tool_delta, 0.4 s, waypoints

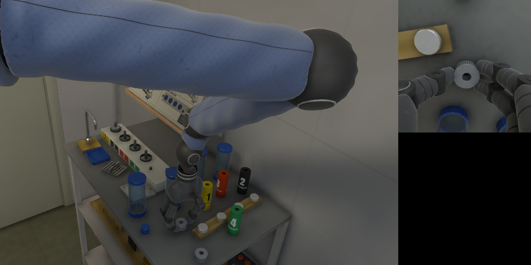R 13 783 773, -2 100 0, -88 -2 -48, 27, tips 0 -25 176, 15 26 178, -15 24 178. Base. Camera 814, 4 51 86, 100 -8 0

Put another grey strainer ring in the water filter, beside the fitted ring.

R483517417499500508485t500512496i500490497m500491497 B500500500
